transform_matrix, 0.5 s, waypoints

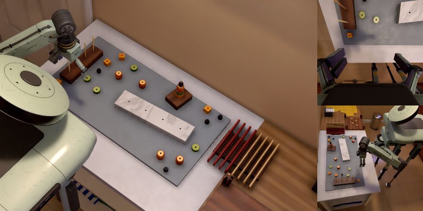R 474 195 228, 0 0 -100, 0 -100 0, 120. Base. Camera -277 -680 1649, 48 30 -82, 60 -80 6
matrix: 1.000 0.000 0.000 0.474 0.000 -1.000 0.000 0.195 0.000 0.000 -1.000 0.228; gripper: 0.120
base: 0.000 0.000 0.000

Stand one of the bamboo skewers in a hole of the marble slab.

matrix: 0.995 0.099 -0.001 0.496 0.099 -0.995 0.000 0.225 -0.002 0.000 -1.000 0.223; gripper: 0.080
base: 0.001 0.000 0.001
